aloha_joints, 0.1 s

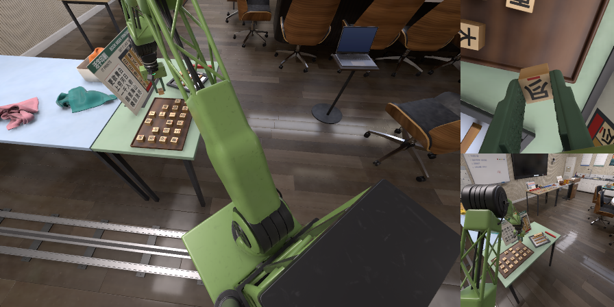R joints 1 41 98 0 42 11, 885 -10 71, -1 0 -100, 21 98 0, 27. Torso joints 539. Base. Camera -1 154 669, 47 -33 -82, -57 -82 0
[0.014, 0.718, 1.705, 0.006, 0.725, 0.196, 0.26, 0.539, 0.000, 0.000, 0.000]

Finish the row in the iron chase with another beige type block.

[0.059, 0.766, 1.594, 0.000, 0.780, 0.407, 0.20, 0.539, 0.000, 0.000, 0.000]
